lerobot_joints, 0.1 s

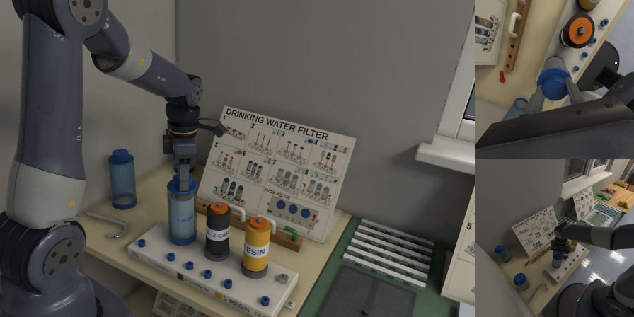R joints -1 22 98 1 60 48, 442 8 204, 0 1 -100, -74 -67 0, 43. Torso joints 465. Base. Camera -217 -490 686, 79 42 -45, 50 -87 6
{"j1.pos": -0.8, "j2.pos": 21.6, "j3.pos": 98.2, "j4.pos": 0.6, "j5.pos": 60.4, "j6.pos": 48.1, "grip.pos": 39, "t1.pos": 465.4, "forward.pos": 0.0, "left.pos": 0.0, "turn_left.pos": 0.0}

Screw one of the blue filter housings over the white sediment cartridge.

{"j1.pos": -0.9, "j2.pos": 21.5, "j3.pos": 98.5, "j4.pos": 0.2, "j5.pos": 60.2, "j6.pos": 77.9, "grip.pos": 30, "t1.pos": 465.3, "forward.pos": 0.0, "left.pos": 0.1, "turn_left.pos": 0.0}
